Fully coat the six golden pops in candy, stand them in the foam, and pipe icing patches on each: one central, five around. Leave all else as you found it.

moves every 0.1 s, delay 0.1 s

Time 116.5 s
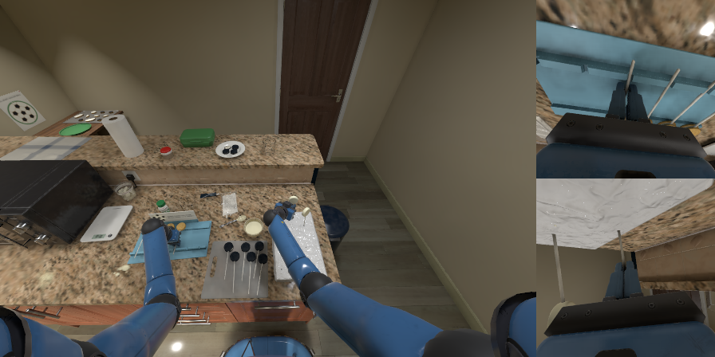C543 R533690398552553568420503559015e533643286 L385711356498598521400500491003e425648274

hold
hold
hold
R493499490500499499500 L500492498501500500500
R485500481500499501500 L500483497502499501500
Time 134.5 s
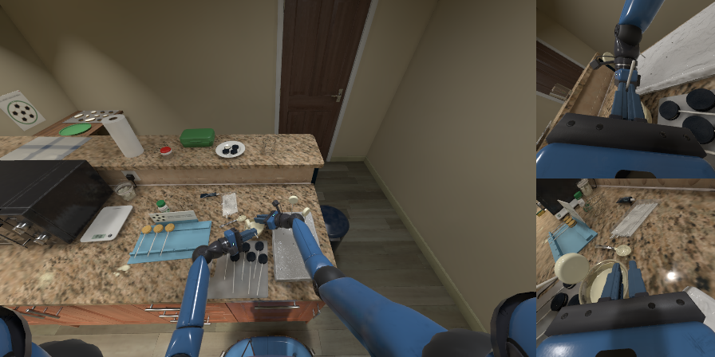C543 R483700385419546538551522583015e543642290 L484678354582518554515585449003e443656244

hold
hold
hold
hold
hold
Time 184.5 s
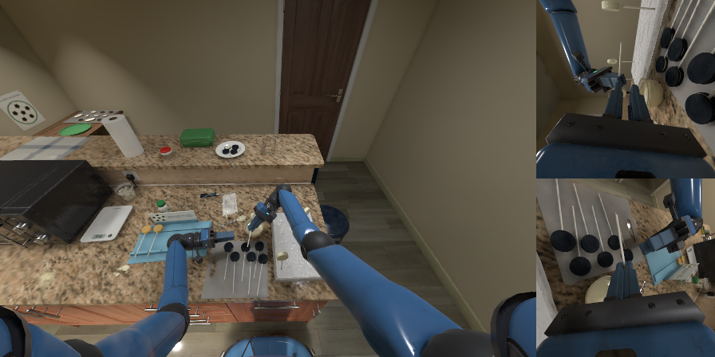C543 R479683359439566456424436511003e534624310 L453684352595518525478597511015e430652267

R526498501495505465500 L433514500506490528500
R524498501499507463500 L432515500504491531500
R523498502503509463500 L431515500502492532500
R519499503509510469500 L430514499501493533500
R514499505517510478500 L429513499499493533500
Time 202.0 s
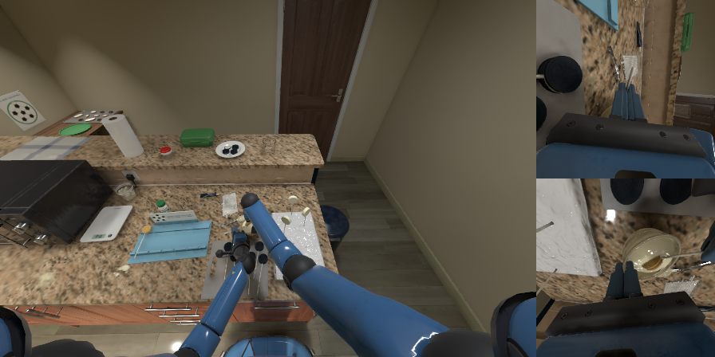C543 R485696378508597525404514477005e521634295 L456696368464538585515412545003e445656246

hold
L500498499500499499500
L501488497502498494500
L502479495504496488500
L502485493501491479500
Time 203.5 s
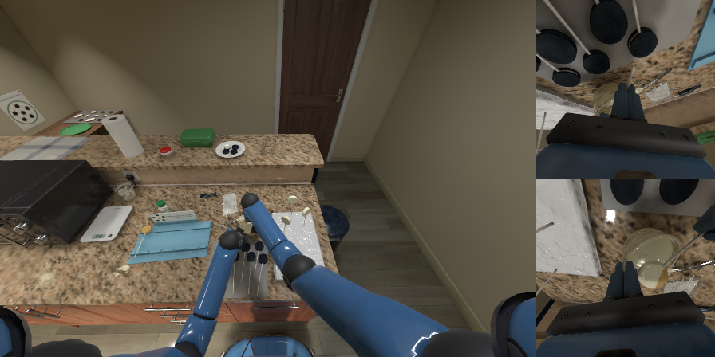C543 R485696378508597525404514477005e521634295 L463697358501585552413475542003e445656250

L509494495481492470500
L507492496479494471500
L505490497477496472500
L502488498476498473500
L500487499476499473500
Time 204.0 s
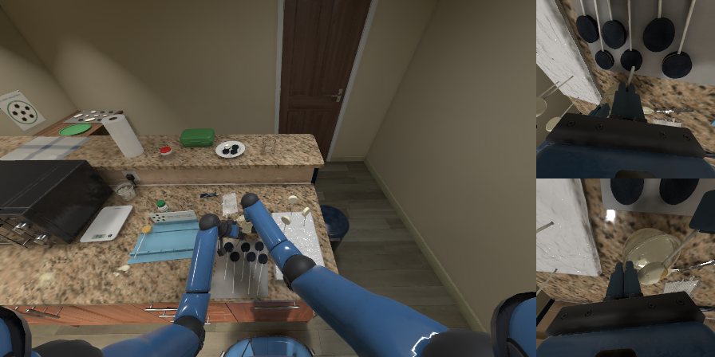C543 R485696378508597525404514477005e521634295 L468694356545587521412539526003e443653264

L499488501476498473500
L498488502477497472500
L498489501478495472500
L499491501478492473500
L500496502478489474500
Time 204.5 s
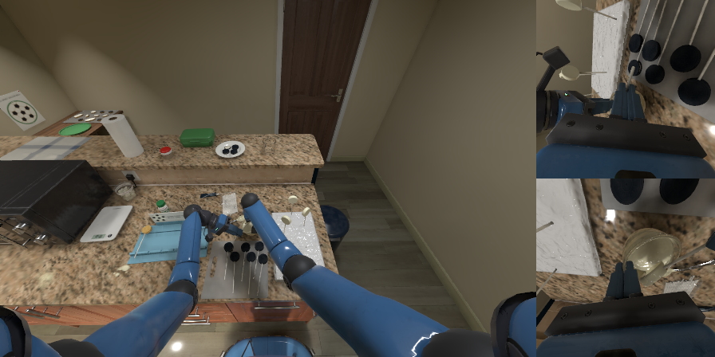C543 R485696378508597525404514477005e521634295 L467688356583555491445583494003e435645284

L501502502479486477500
L503515502482486487500
L503524501487489496500
L502516501493494500500
L501505500
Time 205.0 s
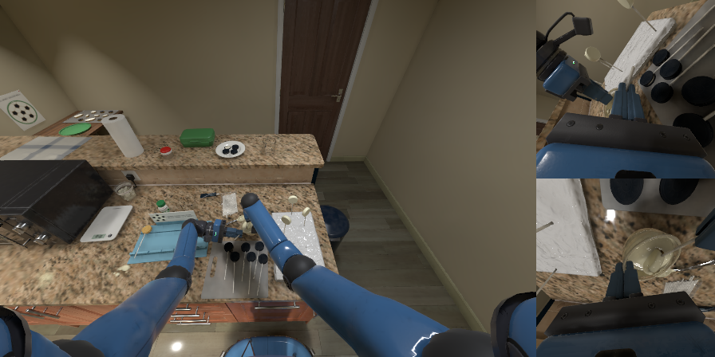C543 R485696378508597525404514477005e521634295 L468693358597522500480586453003e429640291

hold
hold
hold
hold
hold
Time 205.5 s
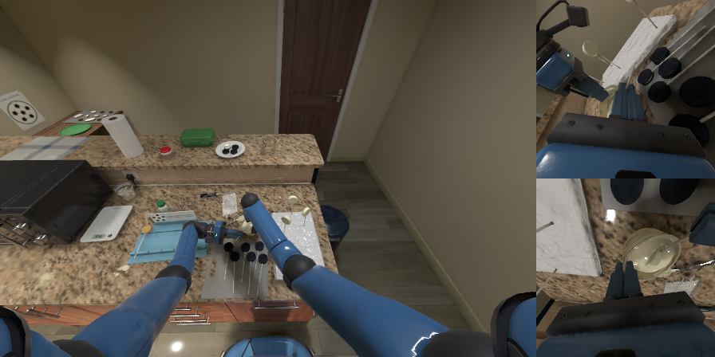C543 R485696378508597525404514477005e521633295 L468694358597523500480585452003e430640291

L500499499
L500492499
L500485500
L500482500
L501482499
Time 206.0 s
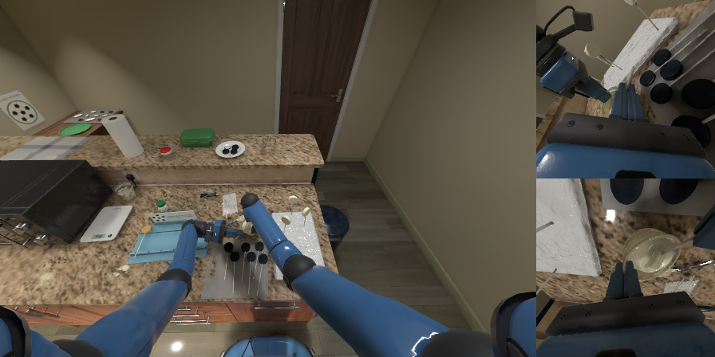C543 R485696378508597525404514477005e521633295 L468690358597523500479585452003e431643287

L501481499
L500482500
R502500499500500503500 L500482500
R503502499500500506500 L500483499
R505503499501500509500 L501489499
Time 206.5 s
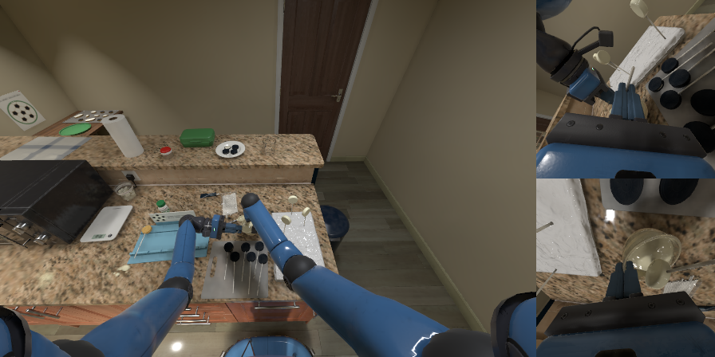C543 R486696378507597525403513477005e521634294 L468681358597523500479585452003e432645284

R507504499501500512500
R508505499501500513500
R507506499501500513500
R506506499502500513500
R506506499502501512500
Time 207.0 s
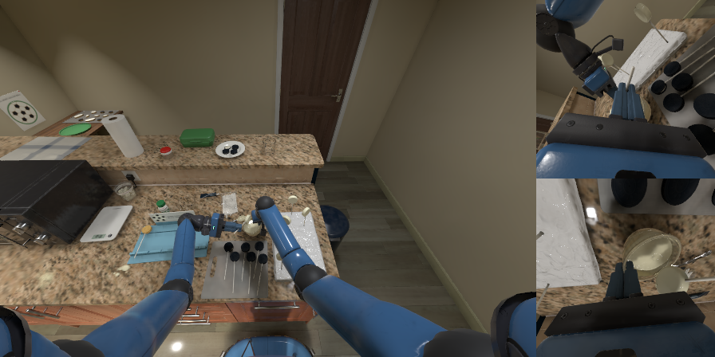C543 R489700378484595527403490477005e531642288 L468678358597523500480585452003e432645283

R504504499501500509500
R502503499501500507500
R502501499
R501500499500500501510
hold
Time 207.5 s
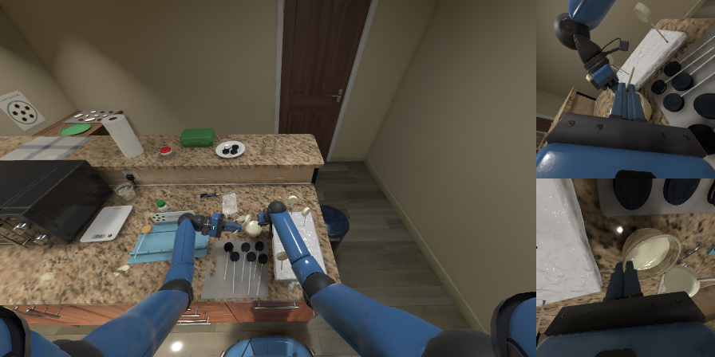C543 R491702378472592529405478477005e535644286 L468678358597523500480585452003e432645283

hold
hold
hold
hold
hold
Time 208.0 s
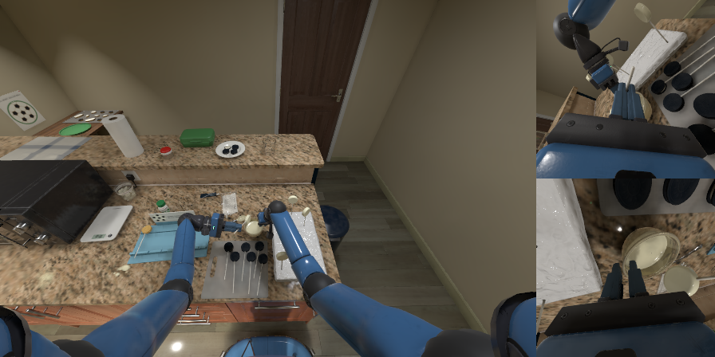C543 R491702378472592529405478477015e535644286 L468678358597523500480585452003e432645283

hold
hold
hold
hold
hold
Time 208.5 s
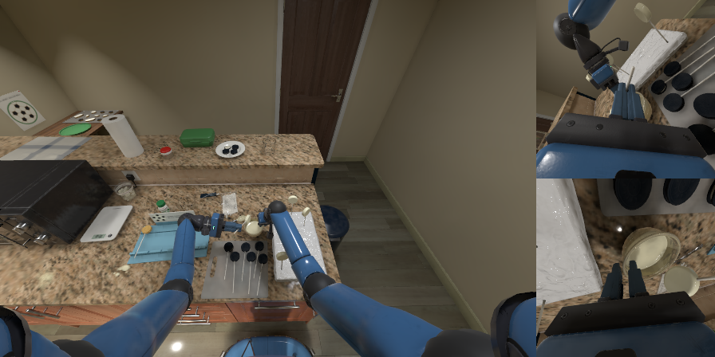C543 R491702378472592529405478477015e535644286 L468678358597523500480585452003e432645283

hold
R500500500
hold
hold
hold
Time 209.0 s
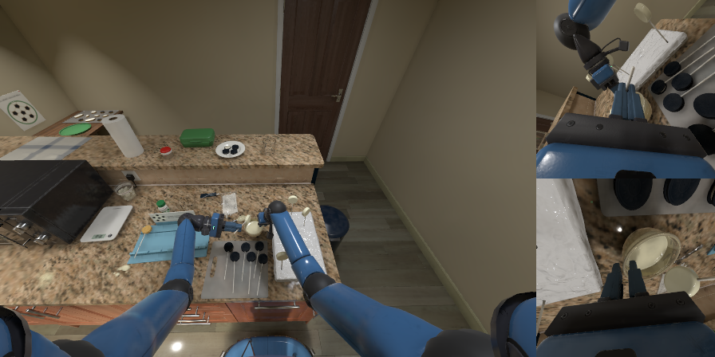C543 R491702378472592529405478477015e535644286 L468678358597523500480585452003e432645283

hold
hold
hold
hold
hold
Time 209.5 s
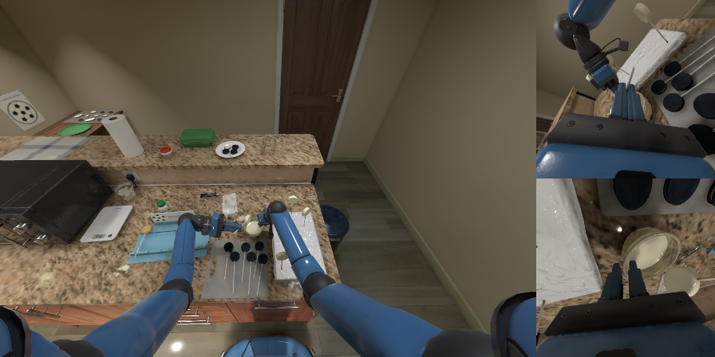C543 R491702378472592529405478477015e535644286 L468678358597523500480585452003e432645283

hold
hold
hold
hold
hold
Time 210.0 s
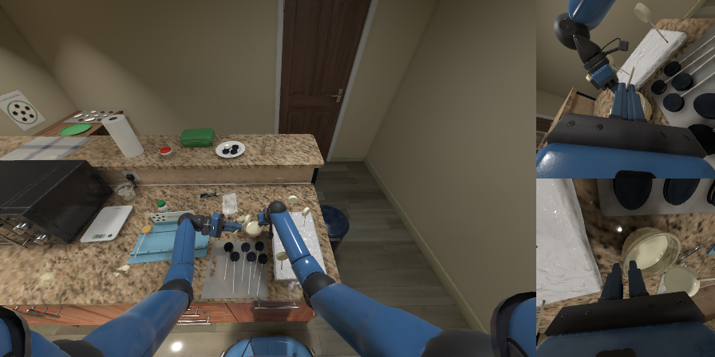C543 R491702378472592529405478477015e535644286 L468678358597523500480585452003e432645283

hold
hold
hold
hold
hold
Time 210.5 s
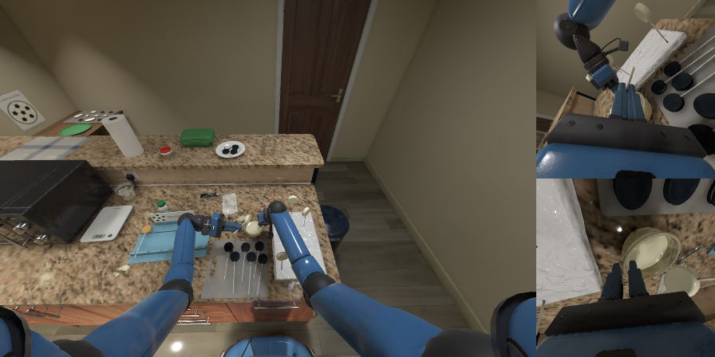C543 R491702378472592529405478477015e535644286 L468678358597523500480585452003e432645283

hold
hold
hold
hold
hold
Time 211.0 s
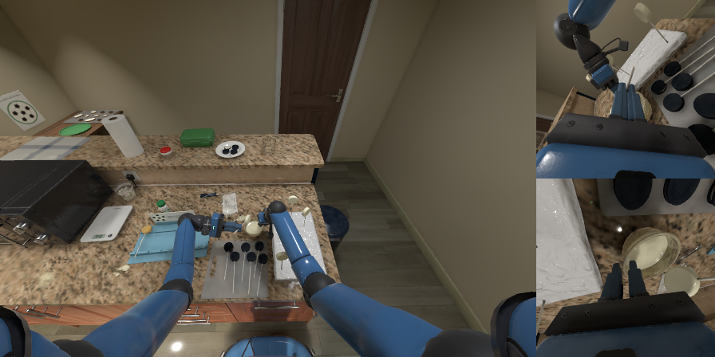C543 R491702378472592529405478477015e535644286 L468678358597523500480585452003e432645283

hold
hold
hold
hold
hold
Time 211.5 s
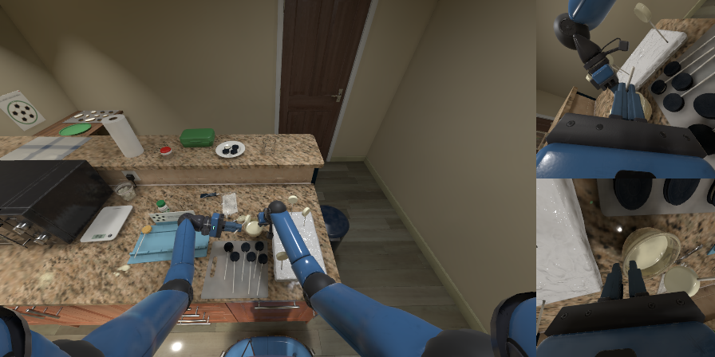C543 R491702378472592529405478477015e535644286 L468678358597523500480585452003e432645283

hold
hold
hold
hold
hold
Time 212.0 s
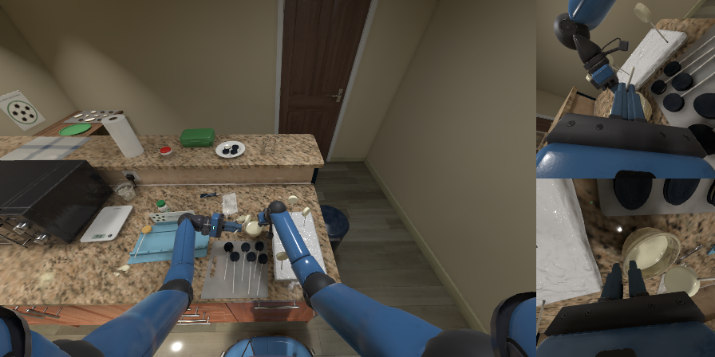C543 R491702378472592529405478477015e535644286 L468678358597523500480585452003e432645283

hold
hold
hold
hold
hold
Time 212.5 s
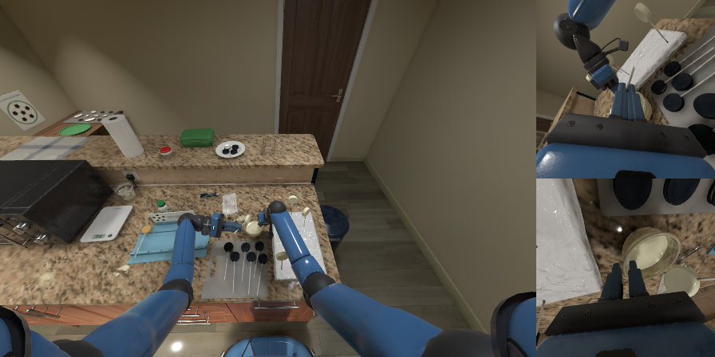C543 R491702378472592529405478477015e535644286 L468678358597523500480585452003e432645283

hold
hold
hold
hold
hold
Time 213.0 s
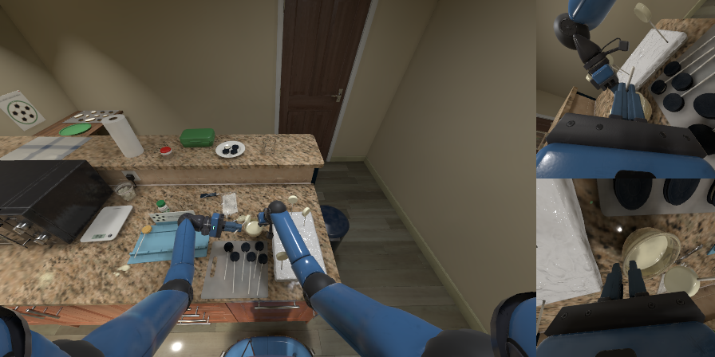C543 R491702378472592529405478477015e535644286 L468678358597523500480585452003e432645283

hold
hold
hold
hold
hold
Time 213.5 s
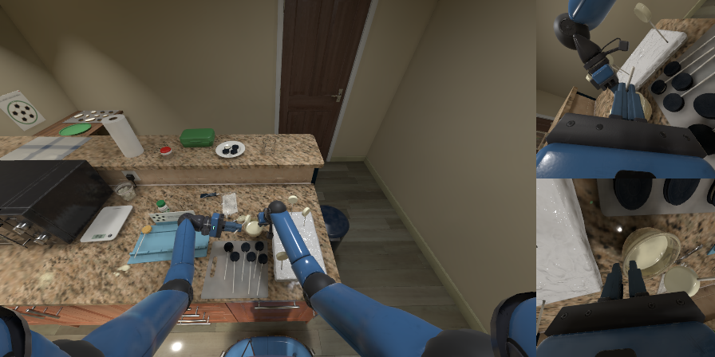C543 R491702378472592529405478477015e535644286 L468678358597523500480585452003e432645283

hold
hold
hold
hold
hold
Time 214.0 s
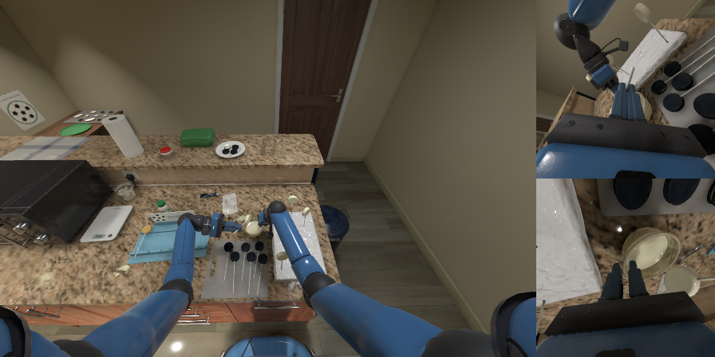C543 R491702378472592529405478477015e535644286 L468678358597523500480585452003e432645283

hold
hold
hold
hold
hold
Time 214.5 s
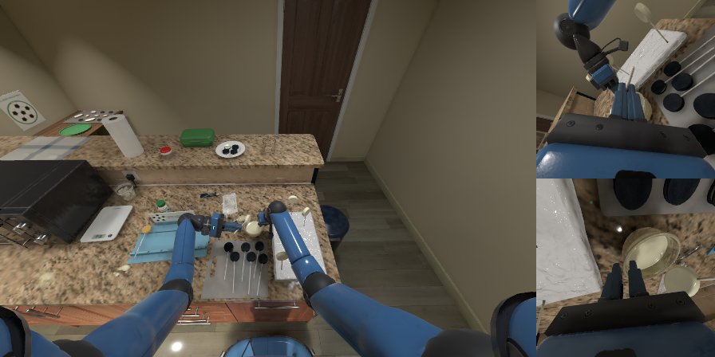C543 R491702378472592529405478477015e535644286 L468678358597523500480585452003e432645283

hold
hold
hold
hold
hold
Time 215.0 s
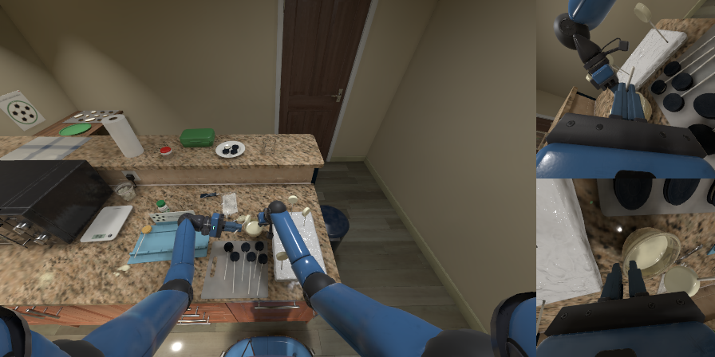C543 R491702378472592529405478477015e535644286 L468678358597523500480585452003e432645283

hold
hold
hold
hold
hold
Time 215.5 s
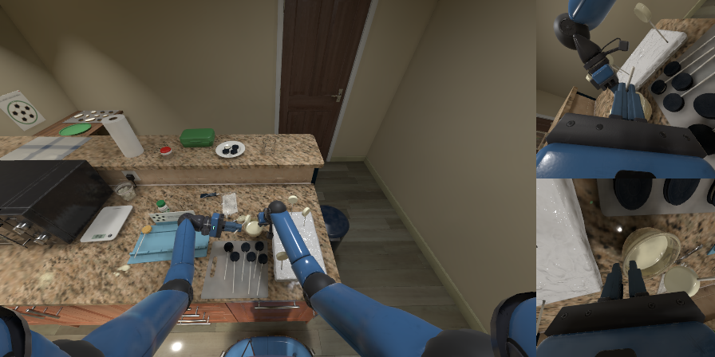C543 R491702378472592529405478477015e535644286 L468678358597523500480585452003e432645283

hold
hold
hold
hold
hold
